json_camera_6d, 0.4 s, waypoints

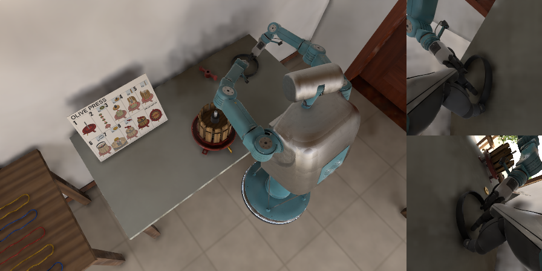R 304 -490 1738, -28 22 94, -62 70 -35, 14, tips 15 27 124, 15 67 125, 6 44 74. L 215 -388 1690, -28 22 93, -62 71 -35, 14, tips 15 -26 124, 15 -68 125, 7 -43 75. Base. Camera 2107, 1 -43 -90
{"right": {"position": [0.304, -0.490, 1.738], "rotation": [0.733, 0.678, 0.062, -0.620, 0.703, -0.348], "gripper": 0.014, "thumb": [0.015, 0.027, 0.124], "index": [0.015, 0.067, 0.125], "middle": [0.006, 0.044, 0.074]}, "left": {"position": [0.215, -0.388, 1.690], "rotation": [0.737, 0.673, 0.064, -0.615, 0.707, -0.350], "gripper": 0.014, "thumb": [0.015, -0.026, 0.124], "index": [0.015, -0.068, 0.125], "middle": [0.007, -0.043, 0.075]}, "base": [0.000, 0.000, 0.000]}

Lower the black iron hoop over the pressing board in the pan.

{"right": {"position": [0.298, -0.485, 1.735], "rotation": [0.733, 0.678, 0.062, -0.621, 0.702, -0.349], "gripper": 0.004, "thumb": [0.015, 0.026, 0.124], "index": [0.015, 0.067, 0.125], "middle": [0.006, 0.044, 0.075]}, "left": {"position": [0.220, -0.395, 1.692], "rotation": [0.731, 0.679, 0.063, -0.622, 0.702, -0.347], "gripper": 0.005, "thumb": [0.015, -0.026, 0.124], "index": [0.015, -0.067, 0.125], "middle": [0.007, -0.043, 0.074]}, "base": [0.000, -0.001, 0.000]}
